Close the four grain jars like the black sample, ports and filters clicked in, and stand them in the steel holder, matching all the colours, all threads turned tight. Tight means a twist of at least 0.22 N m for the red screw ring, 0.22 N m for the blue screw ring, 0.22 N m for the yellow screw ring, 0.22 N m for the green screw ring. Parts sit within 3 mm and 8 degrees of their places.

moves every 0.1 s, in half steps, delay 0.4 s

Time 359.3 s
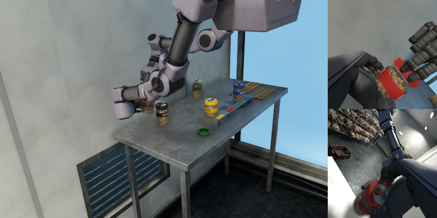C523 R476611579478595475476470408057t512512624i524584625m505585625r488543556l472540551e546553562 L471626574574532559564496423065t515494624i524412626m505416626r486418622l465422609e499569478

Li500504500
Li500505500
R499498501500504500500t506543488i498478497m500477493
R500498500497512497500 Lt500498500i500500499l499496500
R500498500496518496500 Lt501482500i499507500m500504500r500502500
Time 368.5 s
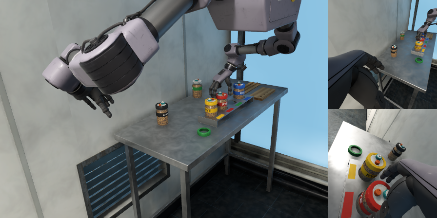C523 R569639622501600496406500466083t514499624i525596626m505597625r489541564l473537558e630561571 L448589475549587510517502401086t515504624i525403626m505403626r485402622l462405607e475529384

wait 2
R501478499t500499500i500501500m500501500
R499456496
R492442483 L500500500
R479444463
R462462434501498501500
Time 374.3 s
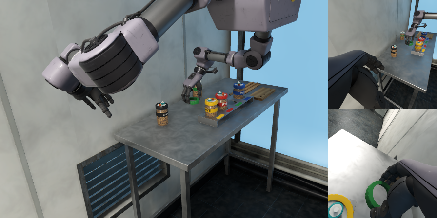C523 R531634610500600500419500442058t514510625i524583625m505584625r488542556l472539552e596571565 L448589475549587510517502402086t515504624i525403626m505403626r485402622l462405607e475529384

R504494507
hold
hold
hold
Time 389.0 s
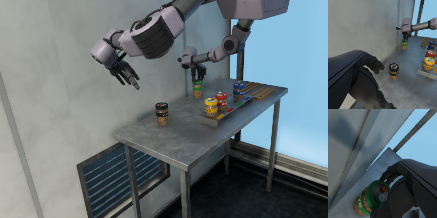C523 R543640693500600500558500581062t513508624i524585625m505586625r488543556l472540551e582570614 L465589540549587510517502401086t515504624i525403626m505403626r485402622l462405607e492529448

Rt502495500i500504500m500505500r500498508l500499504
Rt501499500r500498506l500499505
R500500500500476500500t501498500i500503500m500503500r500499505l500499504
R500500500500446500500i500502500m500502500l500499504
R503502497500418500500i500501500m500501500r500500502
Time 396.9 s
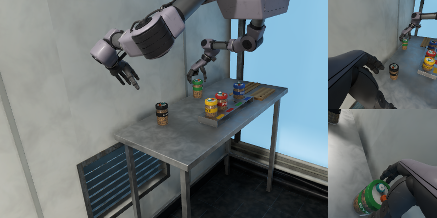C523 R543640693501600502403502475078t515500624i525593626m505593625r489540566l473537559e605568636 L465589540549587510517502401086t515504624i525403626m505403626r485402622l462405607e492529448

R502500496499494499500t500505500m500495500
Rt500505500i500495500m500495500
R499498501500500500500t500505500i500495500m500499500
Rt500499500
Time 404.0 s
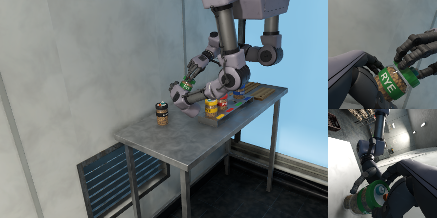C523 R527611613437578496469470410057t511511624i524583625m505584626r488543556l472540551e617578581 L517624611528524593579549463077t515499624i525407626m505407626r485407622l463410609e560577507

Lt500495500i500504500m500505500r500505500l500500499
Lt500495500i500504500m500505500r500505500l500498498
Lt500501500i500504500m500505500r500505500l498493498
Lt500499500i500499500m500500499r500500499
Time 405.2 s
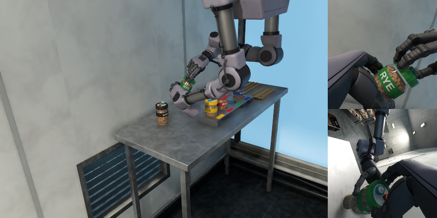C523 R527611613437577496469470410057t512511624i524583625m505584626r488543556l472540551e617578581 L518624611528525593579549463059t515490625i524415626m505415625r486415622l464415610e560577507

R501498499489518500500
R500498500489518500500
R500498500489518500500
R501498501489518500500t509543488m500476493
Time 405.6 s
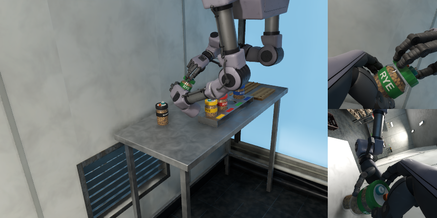C523 R527611613437578496465467412057t511511624i524583625m505584626r488543556l472540551e618578580 L518624611528525593579549463059t515489624i524415626m505415625r486415622l464415610e560577507

R501498501490516501500
R500498500493512501500
R499496501496508501500t512543488
R500498500501498501500 L500500500500500500500
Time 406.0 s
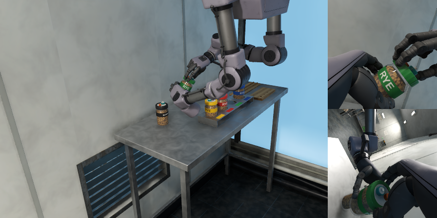C523 R527611613438578497455461420057t508512624i524583625m505584626r488543556l472540551e621578578 L517624611529525592579549462059t515489624i524415626m505415625r486415622l464415610e560577507

hold
hold
hold
hold
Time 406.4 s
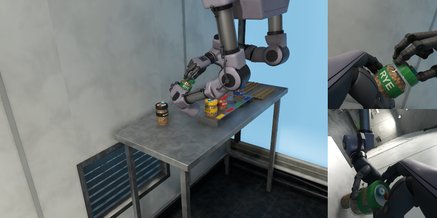C523 R527611613437578498452459422057t510511624i524583625m505584626r488543556l472540551e622578578 L518624611530526592578548461059t515489624i524415625m505415625r486415622l464415610e560577507

R500498500500500500500 Lt502478497i499512499m500508499r500504500
R500498500500498500500 L499498501503496500500t501500500i500500501m500501500r500501500
R500498500500498500500 Lt500501500i500499500m500499500r500499500l500499500
Li500499500
Lt500499500i500499500m500498500r500498500l500499500
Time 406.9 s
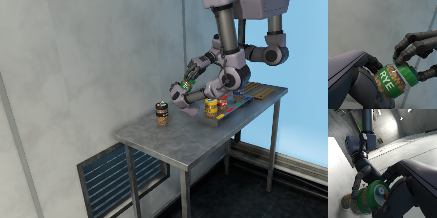C523 R527612613437578498453460421057t511511624i524583625m505584626r488543556l472540551e621578578 L518625611530526592578548461059t515489624i524415625m505415625r486415622l464415610e560577507

R503498503 L500498497t500499500i500498500r500498500l500499500
R515502516 L494494481t501503500i500495500m500495500r500495500l499496499
R529508533t503545487m500478493 L484488463t501508500i501492500m500492500r499492500l498492497
R549514555 L469478441493506501500t500511500i501490500m500490500r499490500l498491497
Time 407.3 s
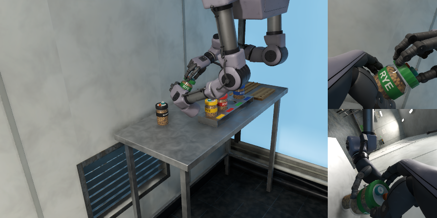C523 R527612613438578497455461420057t515511624i524583625m505583626r488543556l472540551e621578578 L517624611529525592579549462064t515493624i524414626m505414625r486414622l464414610e560577507

R567518571 L453466424486512502500t500510500i501490500m500490500r499490500l498492497
R585524579501504499500 L439456415479520504500t500505500m500494500l498493497
R594526577500512494500 L432450410472526505500t500501500i500499499m500498499r500498500
R587524561499532482500t503544487 L426448410466528507500t500499500m500501499r500501500l500499499
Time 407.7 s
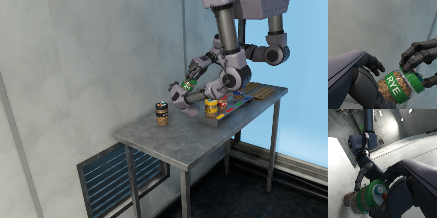C523 R531613618438578497454460420057t516511624i524583625m505583625r488543556l472540551e630578588 L515623606529525592579549462075t515498624i525407626m505408626r485408622l463409608e560577500

R581520545498552469500 L422444411460530510500i500503499m500502500r500503500l500501500
R574516526496560463500 L422446411459534511500i500502500l500502501
R569512518493562466500 L425448417460534513500l501503502
R568512511488562467500 L425448417463534516500m500501500
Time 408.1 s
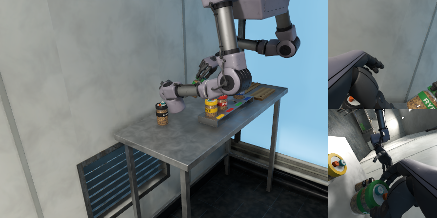C523 R549618634441580501448462423057t515511624i524583625m505583625r488543556l472540551e652570606 L503614587542541581570543442089t515505624i525401626m505401625r484400622l461401605e550574480

R569512504484562468500 L426448416464534517500l500501501
R575514501481560468500 L426448416464534517500
R571516502482554473500 L430450423468530516500
R558518503488538481500 L440456430474526516500
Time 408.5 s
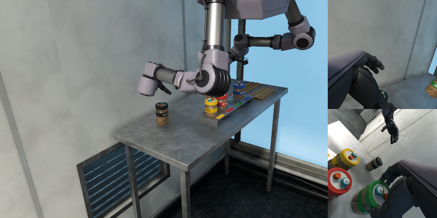C523 R566622640467593516414477455057t513511624i524583625m505583625r488543556l472540551e665563597 L488604568553566554549527417086t515504624i525403625m505402625r485403622l462404606e523562461

R538516500493522490500 L448464439480520514500
R521510499496512496500t504544487 L463476458486514508500
R508504500 L475484471491508505500
R503500500501500499500 L488490484497504503500
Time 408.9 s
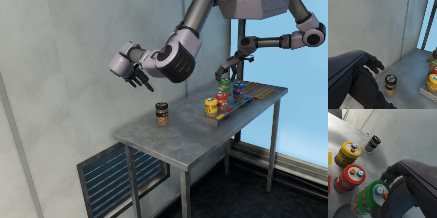C523 R581626641493599510400494494057t513511624i524583625m505583625r488543556l472540551e671559590 L473594549553582523526510404086t515504624i525403626m505403625r485403622l462406607e499540451

R500498500 L495496491
hold
hold
hold
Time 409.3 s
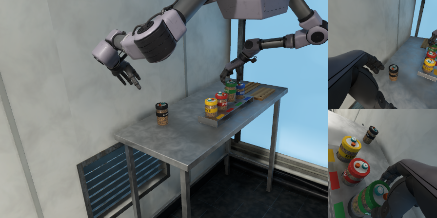C523 R585629640496600508400496502057t512511624i524583625m505584625r488543556l472540551e672558590 L465589540549587510517502402086t515504624i525403626m505403625r485403622l462406607e492529448

hold
hold
hold
L501500501
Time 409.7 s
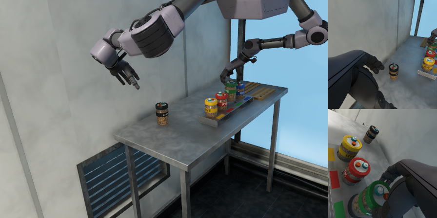C523 R586629640497600509400497501057t511511624i524583625m505584625r488543556l472540551e672558590 L465589540549586510517502401086t515504624i525403626m505403625r485403622l462406607e492528448

hold
hold
hold
R499502501494500497500
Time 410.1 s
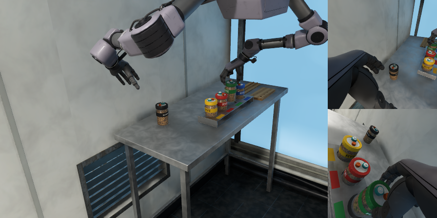C523 R585629640497600509400497501057t511511624i524583625m505584625r488543556l472540551e671558590 L465589540549586510517502401086t515504624i525403626m505403625r485403622l462406607e492529448

R500506503489500494500
R498510504490500495500
R501514501
R500520500
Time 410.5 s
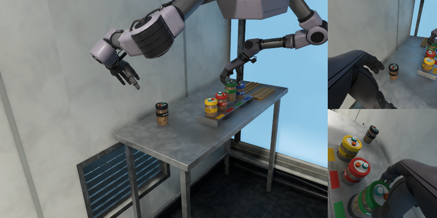C523 R586629640497600507400497501057t511511624i524583625m505584625r488543556l472540551e671558590 L465589540549586510517502401086t515504624i525403626m505403625r485403622l462406607e492529448

R500522500
R500524500
R500524500
R500520500
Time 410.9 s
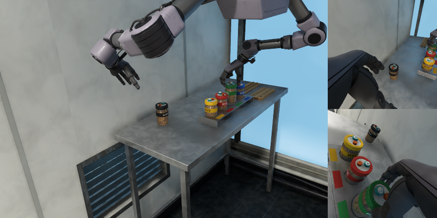C523 R586632640500600503400500501057t511511624i524583625m505584625r488543556l472540551e669560592 L465589540549586510517502401086t515504624i525403626m505403625r485403622l462406607e492529448

R499512501
R500508500t507544488
R500506500
hold
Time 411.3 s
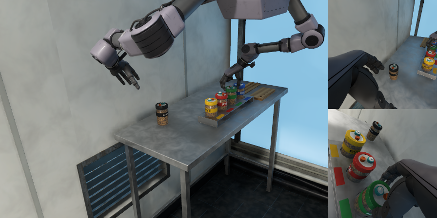C523 R585638640499600503400499501057t511511624i524583625m505584625r488543556l472540551e666562590 L465589540549586510517502401086t515504624i525403626m505403625r485403622l462406607e492529448

hold
R500502500t504534493i499483498m500482496
R500502500500498500500t501512499i500494500m500494499
Rt500499500i500501500m500501500
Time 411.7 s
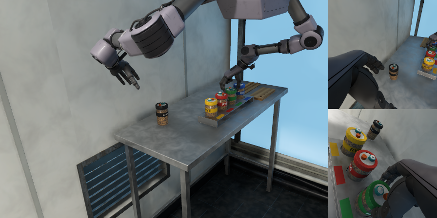C523 R585639640499600503400499501057t512511624i524583625m505584625r488543556l472540551e665563590 L465589540549586510517502401086t515504624i525403626m505403625r485403622l462406607e492529448

hold
Ri500501500m500501500
Rt500501500i500501500
Rt500498500i500503500m500503500
Rt501494500i501507500m500507500r500499503l500499502
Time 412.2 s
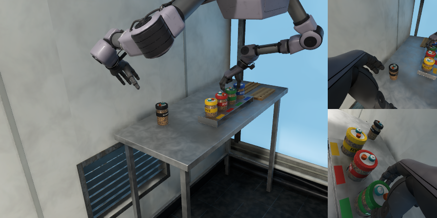C523 R585639641499600503400499500062t512508624i524585626m505585625r488543556l472540551e665563590 L465589540549586511517502401086t515504624i525403626m505403625r485403622l462406607e492529448

Rt502490500i501509500m500510500r500498506l500499504
Rt502492500i501509500m500509500r500497507l500499504
Rt502496500i500505500m500504500r500498506l500499505
R500496500t501498500i500503500m500503500r500499504l500499504
R497480506t501496500i500504500m500504500l500499504
R495458513496500498500i500503500m500503500
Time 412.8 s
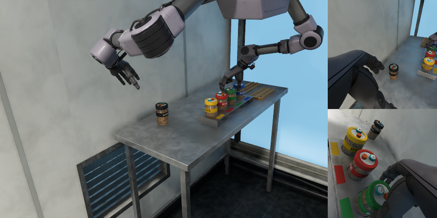C523 R585639641499600503400499500077t513501624i525593626m505594625r488542560l473539554e665563590 L465589540549586511517502401086t515504624i525403626m505403625r485403622l462406607e492529448

R489432529486500500500i500501500m500501500r500500501
R482410545475500499500i500498500m500499500
R474396557465500500500
R471392560460502502500
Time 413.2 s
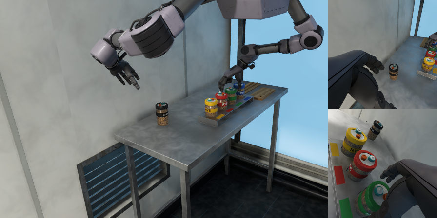C523 R585637641500600503400499500088t515497624i525599626m505599625r489540565l473538559e667562592 L465589540549586510517502401086t515504624i525403626m505403625r485403622l462406607e492529448

R473392561459502500500
R474392563459500500500
R474404557463500502500
R477418549470502500500
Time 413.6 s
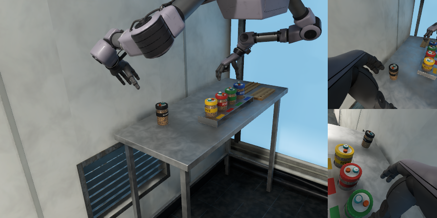C523 R581618650500599483400500501088t515495624i525598626m505599625r489540566l473538559e673549624 L465589540549586511517502401086t515504624i525403626m505403625r485403622l462406607e492529448

R483442532479502501500
R491462520487500501500
R494480511
R497492506497500500500
